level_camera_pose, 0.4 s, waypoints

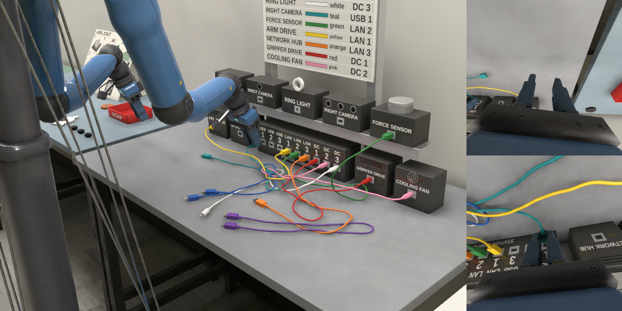R 36 600 1595, 32 91 27, -65 0 76, 15. L -336 538 1725, 31 94 16, -45 0 89, 34. Base. Camera 654, -2 38 93, 100 5 0
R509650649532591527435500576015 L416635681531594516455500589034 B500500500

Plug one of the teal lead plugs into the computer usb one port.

R511650650532591527435500576000
